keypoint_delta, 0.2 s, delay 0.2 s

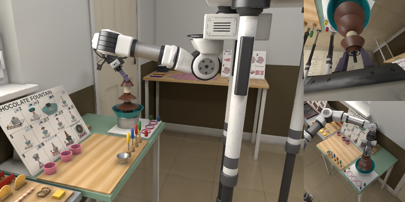R -139 276 1333, 56 82 11, -21 1 98, 37. Base. Camera 562, 0 29 96, 100 0 0

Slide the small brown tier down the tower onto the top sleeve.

R499520500498500512503500487
